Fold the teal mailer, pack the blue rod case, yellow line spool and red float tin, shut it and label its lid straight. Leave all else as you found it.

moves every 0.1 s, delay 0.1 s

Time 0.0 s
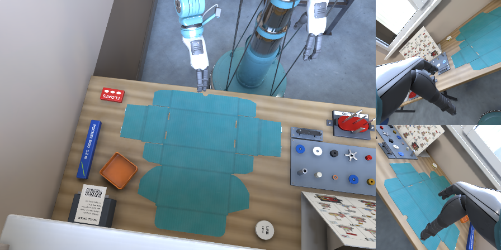C570 R512698368500600500517500401096t515488623i521606624m504606625e487625457 L593685388500600500483500599096t515512623i521394624m504394625e659641437

hold
Lt507496501i500497499m500499500
Lt537474501i501491496m500491499
Lt557443487i503475486m500478495
Lt549419466i505470479m500462483
Lt509413453i504473478m500465479
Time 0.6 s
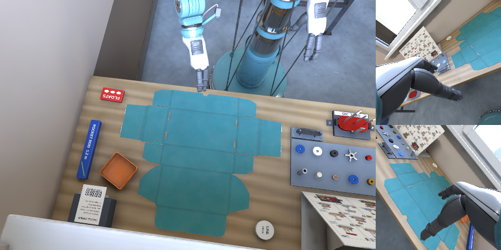C570 R512698368500600500517500401096t515488623i521606624m504606625e487625457 L593685388500600500483500599088t554487623i522384620m504383624e659641437

Lt485440464
Li501495495
Lt489492497i501497497m501500500
Lt493502506i502506505m500531520
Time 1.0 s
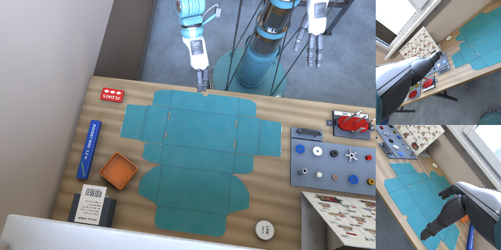C570 R512698368500600500517500401096t515488623i521606624m504606625e487625457 L593685388500600500483500599032t563401577i526361602m504348604e659641437

Lt490510513i503516512m501585515
Lt483517516i502525517m501604472
Lt478516511m501573443
Lt482510504
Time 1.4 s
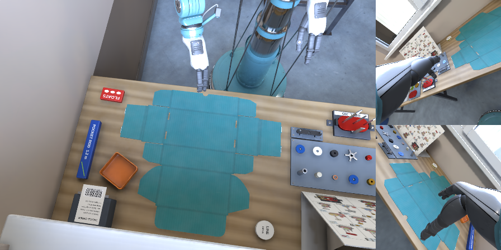C570 R512698368500600500517500401096t515488623i521606624m504606625e487625457 L593685388500600500483500599000t550409589i529377614m505435616e659641437

Lt492506501i500507503m500503481
Lm500500493
Lt500503501m500499495
R508492493503500500500 L499498499500505500500m500499496
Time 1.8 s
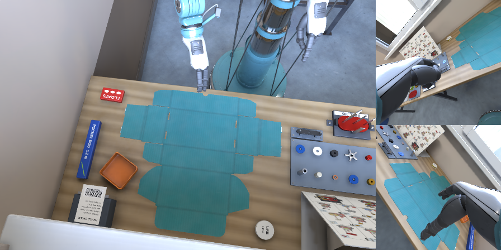C570 R512698368500600500517500401096t515488623i521606624m504606625e487625457 L593685388500600500483500599000t533420594i529389621m505461568e659641437

R521480482506500501500 L497494498500512500500
R530472474509500502500 L496491497500517500500
R534470472509500502500 L494490496500519500500
R533469472509499502500 L494489496500519500500
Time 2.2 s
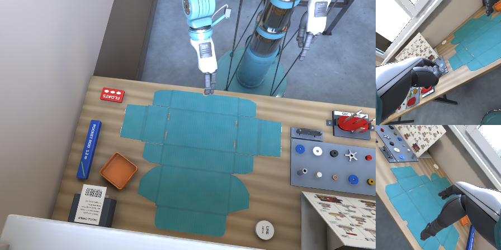C570 R518693364499600506517506402096t515488623i521606624m504606625e489628448 L592683388500600500494500600000t533422594i529390621m505460564e662640434

R533469472509499501500 L493488496500519500500
R533469472509500501500 L494488496500519500500e513490483
R533470472509500501500 L494488495500519500500
R533470472509499502500 L494488495501519501500
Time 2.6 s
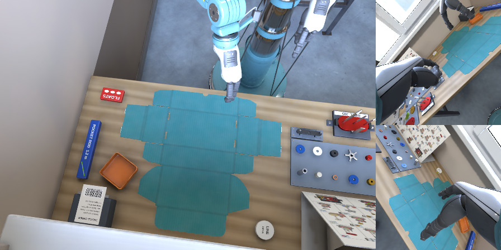C570 R533678351497598520517521404096t515488623i521606624m504606625e496632428 L589678386501600499525500597000t533422595i529390621m505460564e667636429

R533470472509499502500 L494489496501519501500
R532470473508500501500 L494489496500519500500
R532469473508500501500 L494488496500519500500
R533469472509500501500 L494488496500519500500
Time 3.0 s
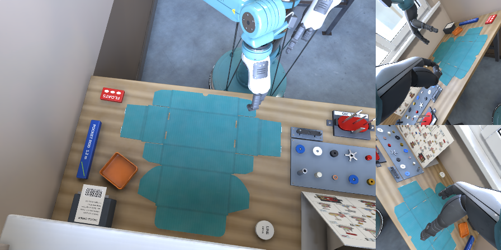C570 R547666340494594533517533407096t515488623i521606624m504606625e508630407 L587673384500600500551500586000t533422595i529390621m505460564e671632422

R533470472509500502500 L494489496500519500500
R525478479507500501500 L494489496500518500500
R512489490 L494488496501518501500e504482481
L493488496501519500500
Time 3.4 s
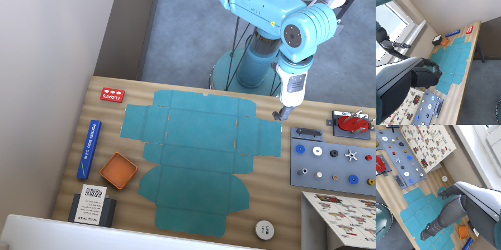C570 R560654330492589544516545412096t515488623i521606624m504606625e523621389 L584669383500600499572500569000t533422595i529390621m505460564e673626416

L493488496500519500500
L493489496500519500500
L495491496500519500500
L497494497500514500500
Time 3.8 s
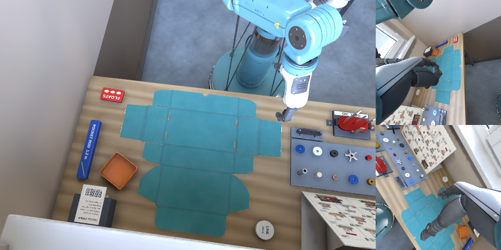C570 R560653330492589545516545412096t515488623i521606624m504606625e524620388 L581664381500600500588500547000t533422595i529390621m505460564e674618408

L499497499
hold
hold
L500500500
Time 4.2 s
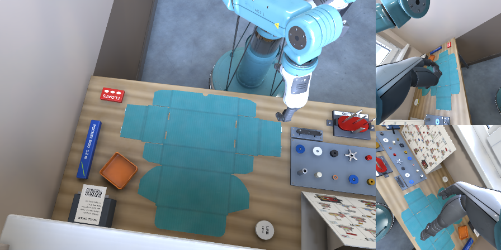C570 R560653330492589544516545412096t515488623i521606624m504606625e524621388 L581662380500600499593500536000t533422595i529390621m505460564e674615405

B500499500
B499491499
B498477496
B497463494
B497451492
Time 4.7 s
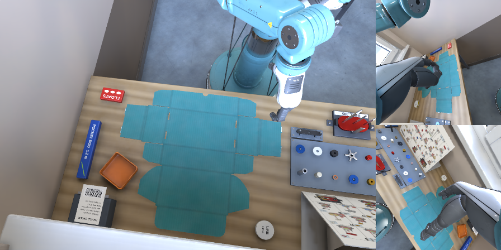C570 R557653329492589544516545412096t515488623i521606624m504606625e519621388 L577662380500600499594500535000t533422595i529390621m505460564e669615405

B496444491
R499500500 B495441490
B495443491
B496450492
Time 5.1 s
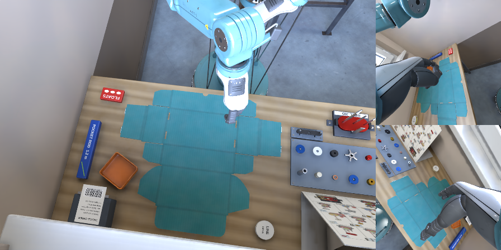C570 R528653328493589545514545412096t515488623i521606624m504606625e494621388 L551662378500600500594500533000t533422595i529390621m505460564e644615401

B497460494
B498473495
B499488498
L503500500500501501500
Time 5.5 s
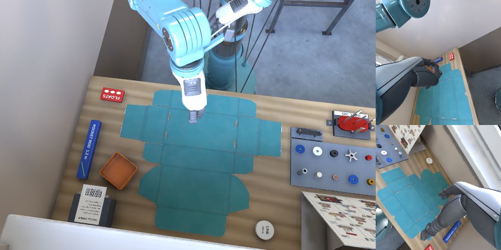C570 R507654328495589545512545412096t515488623i521606624m504606625e474621389 L530662378501600500595499531000t533422595i529390621m505460564e625615398

hold
L502500500
hold
hold
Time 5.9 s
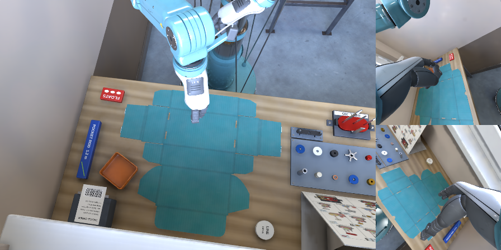C570 R508653328494589545512545412096t515488623i521606624m504606625e474621389 L531662378500600499595500530000t533422595i529390621m505460564e625615398

hold
hold
hold
hold
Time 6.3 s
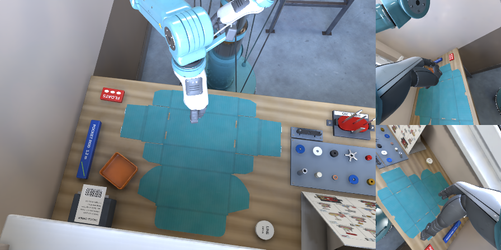C570 R507653328494589545512545412096t515488623i521606624m504606625e474621389 L530662378500600499595500530000t533422595i529390621m505460564e625615398

hold
R500502500 L500502500
R500505500e501506500 L500505500e499508502
R500510500e501511500 L500510500e499515503
